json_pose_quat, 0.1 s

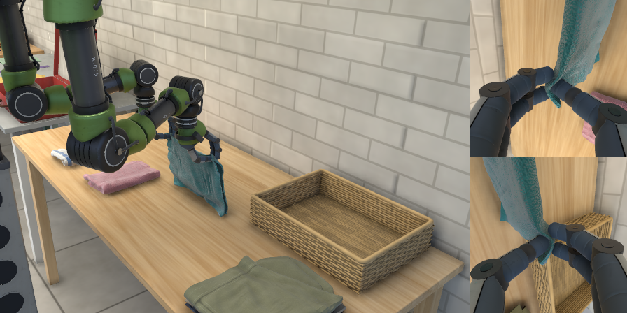R 502 -82 210, 63 -1 -78, 78 0 63, 0, tips 0 -7 144, 12 8 147, -12 10 147. L 506 154 210, 63 -1 -77, -77 1 -63, 0, tips 0 11 144, 12 -3 146, -12 -5 147. Base. Camera -262 -1109 777, 59 70 -41, 77 -63 2
{"right": {"position": [0.502, -0.082, 0.210], "rotation": [0.238, 0.669, 0.665, 0.233], "gripper": 0.000, "thumb": [0.000, -0.007, 0.144], "index": [0.012, 0.008, 0.147], "middle": [-0.012, 0.010, 0.147]}, "left": {"position": [0.506, 0.154, 0.210], "rotation": [0.235, -0.662, 0.671, -0.240], "gripper": 0.000, "thumb": [0.000, 0.011, 0.144], "index": [0.012, -0.003, 0.146], "middle": [-0.012, -0.005, 0.147]}, "base": [0.000, 0.000, 0.000]}

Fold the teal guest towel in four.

{"right": {"position": [0.481, -0.083, 0.192], "rotation": [0.239, 0.669, 0.664, 0.234], "thumb": [0.000, 0.017, 0.130], "index": [0.012, -0.014, 0.135], "middle": [-0.012, -0.012, 0.136]}, "left": {"position": [0.484, 0.155, 0.192], "rotation": [0.234, -0.662, 0.670, -0.241], "thumb": [0.000, -0.015, 0.130], "index": [0.012, 0.018, 0.135], "middle": [-0.012, 0.016, 0.135]}}
